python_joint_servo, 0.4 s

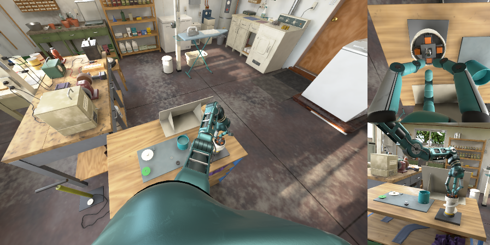R joints 34 46 52 -41 -91 -105, 480 -360 1013, -6 1 -100, 39 92 -2, 19, tips 0 -18 152, 16 9 152, -15 9 152. Torso joints 824. Base. Camera 103 -20 1713, 60 -16 -78, -26 -97 0
arm.servo_j([0.591, 0.796, 0.900, -0.711, -1.588, -1.835])
arm.gripper.move(0.019)
arm.move_thumb(0.000, -0.018, 0.152)
arm.move_index(0.016, 0.009, 0.152)
arm.move_middle(-0.015, 0.009, 0.152)
torso.move(0.824)
base.move(0.000, 0.000, 0.000)

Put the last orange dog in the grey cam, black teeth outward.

arm.servo_j([0.591, 0.800, 0.973, -0.714, -1.647, -1.885])
arm.gripper.move(0.020)
arm.move_thumb(0.000, -0.019, 0.152)
arm.move_index(0.016, 0.010, 0.152)
